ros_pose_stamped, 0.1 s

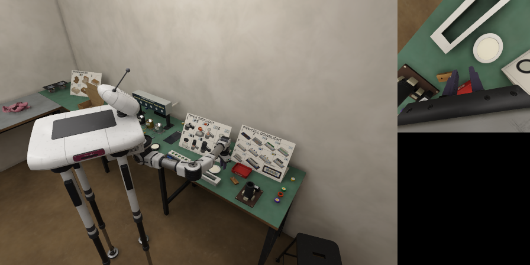R 766 -107 104, 0 -1 -100, -5 100 -1, 25. Base. Camera 99 -1138 1247, 34 75 -57, 91 -42 0
pose: {position: {x: 0.7656, y: -0.1066, z: 0.1039}, orientation: {x: 0.024, y: -1.000, z: 0.004, w: 0.002}}
gripper: {position: 0.0253}
base: {forward: 0.0000, left: 0.0000, turn_left: 0.000}

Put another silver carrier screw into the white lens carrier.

pose: {position: {x: 0.7981, y: -0.1435, z: 0.1019}, orientation: {x: 0.154, y: -0.988, z: 0.004, w: 0.001}}
base: {forward: 0.0000, left: 0.0002, turn_left: 0.000}
